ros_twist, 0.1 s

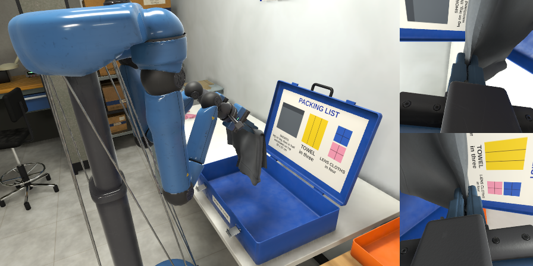R 448 -76 384, 77 0 -64, 64 1 77, 8. L 451 93 385, 77 0 -64, -64 0 -77, 6. Base. Camera -101 -907 850, 33 84 -43, 92 -40 -7

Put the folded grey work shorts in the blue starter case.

right_twist: {linear: {x: -0.049, y: -0.025, z: -0.042}, angular: {x: 0.00, y: 0.11, z: 0.01}}
right_gripper: {position: 0.006}
left_twist: {linear: {x: -0.038, y: -0.016, z: -0.030}, angular: {x: -0.01, y: 0.11, z: 0.00}}
left_gripper: {position: 0.005}
cmd_vel: {linear: {x: 0.000, y: 0.000}, angular: {z: 0.00}}
